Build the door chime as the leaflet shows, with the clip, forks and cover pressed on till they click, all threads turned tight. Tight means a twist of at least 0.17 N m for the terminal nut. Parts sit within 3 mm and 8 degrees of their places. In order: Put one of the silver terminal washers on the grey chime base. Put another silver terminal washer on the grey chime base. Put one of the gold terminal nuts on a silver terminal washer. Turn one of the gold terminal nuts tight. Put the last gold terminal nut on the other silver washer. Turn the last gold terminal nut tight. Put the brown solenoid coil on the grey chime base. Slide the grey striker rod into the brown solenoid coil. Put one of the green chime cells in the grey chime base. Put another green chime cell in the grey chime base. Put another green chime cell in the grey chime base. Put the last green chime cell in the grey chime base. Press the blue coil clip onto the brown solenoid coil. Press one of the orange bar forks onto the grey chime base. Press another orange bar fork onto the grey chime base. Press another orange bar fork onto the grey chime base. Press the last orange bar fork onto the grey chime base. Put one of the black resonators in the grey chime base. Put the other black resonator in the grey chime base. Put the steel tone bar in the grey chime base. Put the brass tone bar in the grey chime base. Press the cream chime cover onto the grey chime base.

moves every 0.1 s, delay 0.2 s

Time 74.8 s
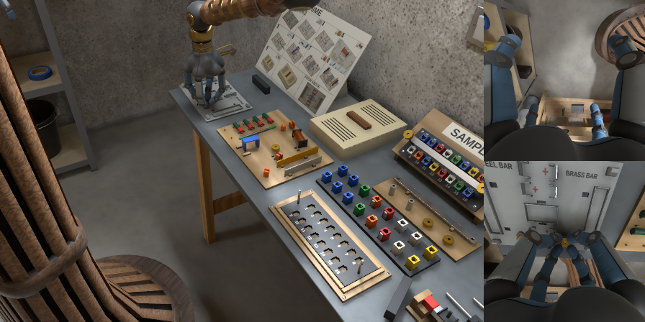C542 R469687539500600500478500402018t500483679i518500680m500520679r481500679e528571467 L289628576500600500598500479195t500610679i610500679m500390679r390500679e392564570

hold
Rm500493496r507501497
R501503499i494500497m500494497r507501496
R501504499t500502499i493500497m500493497r508501496
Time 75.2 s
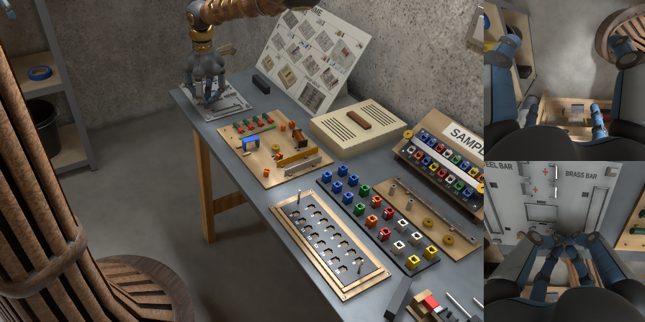C542 R469687539500600500478500402010t500486677i515500677m500516677r485499678e528571467 L289628576500600500598500479195t500610679i610500679m500390679r390500679e392564570

R501505499i492500496m500492496r510501495
R501506499t500503498i491500495m500491495
Ri489500495m500490495r512501494
R501500499t500504498i488500494m500489494r513501493
Ri487500493m500488493r514501492
Rt500505497i486501492m500487492r515502491
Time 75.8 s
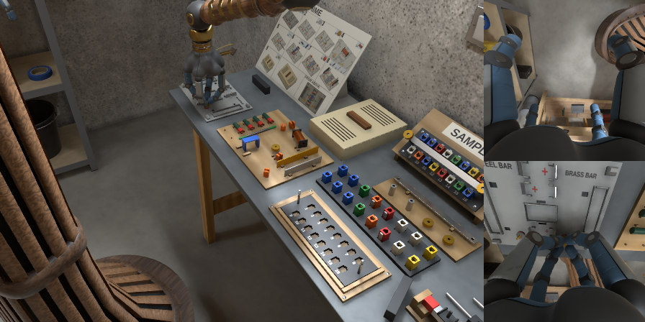C542 R469687539500600500478500402008t500488675i515500677m500515677r485499677e528571467 L289628576500600500598500479195t500610679i610500679m500390679r390500679e392564570

Rt500506496i485501491m500486491r517501490
Ri484501491m500485491r518501490
Rt500507496i483501490m500484490r519501489
R500504499t500508495i482501489m500482489r520501488
